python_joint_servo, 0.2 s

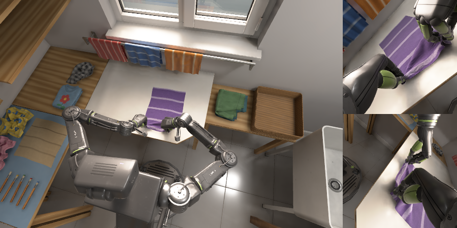R joints 62 41 -66 111 89 -68 -30, 394 -56 836, 0 1 -100, -3 100 1, 0, tips 13 46 122, 23 41 122, 2 53 127, -13 47 122, -28 49 110. L joints 87 44 -102 135 41 -79 90, 391 103 833, 0 0 -100, -99 16 0, 0, tips 15 -43 124, 17 -55 126, 3 -50 126, -13 -47 121, -27 -49 109. Torso joints 333. Base. Camera 95 -231 1887, 36 16 -92, 25 -97 -7
right.servo_j([1.080, 0.714, -1.156, 1.938, 1.562, -1.183, -0.518])
right.gripper.move(0.000)
right.move_thumb(0.013, 0.046, 0.122)
right.move_index(0.023, 0.041, 0.122)
right.move_middle(0.002, 0.053, 0.127)
right.move_ring(-0.013, 0.047, 0.122)
right.move_little(-0.028, 0.049, 0.110)
left.servo_j([1.526, 0.764, -1.782, 2.357, 0.724, -1.380, 1.565])
left.gripper.move(0.000)
left.move_thumb(0.015, -0.043, 0.124)
left.move_index(0.017, -0.055, 0.126)
left.move_middle(0.003, -0.050, 0.126)
left.move_ring(-0.013, -0.047, 0.121)
left.move_little(-0.027, -0.049, 0.109)
torso.move(0.333)
base.move(0.000, 0.000, 0.000)

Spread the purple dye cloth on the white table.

right.servo_j([1.058, 0.721, -1.165, 1.951, 1.543, -1.167, -0.516])
right.move_thumb(0.018, 0.066, 0.113)
right.move_index(0.020, 0.035, 0.119)
right.move_middle(0.004, 0.042, 0.122)
right.move_ring(-0.013, 0.048, 0.122)
left.servo_j([1.529, 0.755, -1.819, 2.366, 0.696, -1.373, 1.597])
left.move_thumb(0.018, -0.069, 0.112)
left.move_index(0.020, -0.038, 0.120)
left.move_middle(0.005, -0.042, 0.122)
left.move_little(-0.027, -0.050, 0.109)
torso.move(0.330)
